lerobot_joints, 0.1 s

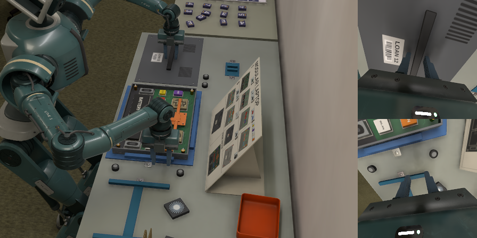R joints 88 54 -91 103 -92 88 138, 459 -255 79, 0 0 -100, 100 3 0, 36. L joints 70 83 -84 99 -94 77 -72, 391 469 9, 0 -1 -100, 100 3 0, 34. Torso joints 335. Base. Camera 640 -1397 1220, -9 76 -64, 99 13 2
{"right_j1.pos": 88.2, "right_j2.pos": 54.2, "right_j3.pos": -90.7, "right_j4.pos": 103.5, "right_j5.pos": -91.7, "right_j6.pos": 88.0, "right_j7.pos": 137.7, "right_grip.pos": 33, "left_j1.pos": 69.9, "left_j2.pos": 83.0, "left_j3.pos": -83.7, "left_j4.pos": 99.0, "left_j5.pos": -94.0, "left_j6.pos": 76.7, "left_j7.pos": -71.9, "left_grip.pos": 31, "t1.pos": 335.0, "forward.pos": 0.0, "left.pos": 0.0, "turn_left.pos": 0.0}

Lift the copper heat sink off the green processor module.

{"right_j1.pos": 88.3, "right_j2.pos": 54.2, "right_j3.pos": -90.7, "right_j4.pos": 103.5, "right_j5.pos": -91.7, "right_j6.pos": 88.0, "right_j7.pos": 137.7, "right_grip.pos": 33, "left_j1.pos": 70.4, "left_j2.pos": 83.4, "left_j3.pos": -83.1, "left_j4.pos": 99.4, "left_j5.pos": -93.5, "left_j6.pos": 77.5, "left_j7.pos": -72.4, "left_grip.pos": 38, "t1.pos": 335.1, "forward.pos": 0.0, "left.pos": 0.0, "turn_left.pos": 0.0}
